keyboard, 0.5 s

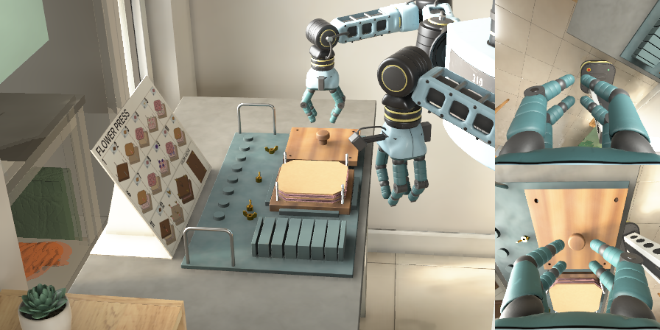R 152 907 1970, 0 100 0, 99 0 -17, 35, tips 19 -26 131, 19 26 131, -19 26 131, -19 -26 131. L 223 712 1216, 0 100 0, -27 0 96, 8, tips 19 12 131, 19 -12 131, -19 -12 131, -19 12 131. Base. Camera 1028, -2 47 88, 100 5 0

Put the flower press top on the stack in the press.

R> a1 f26
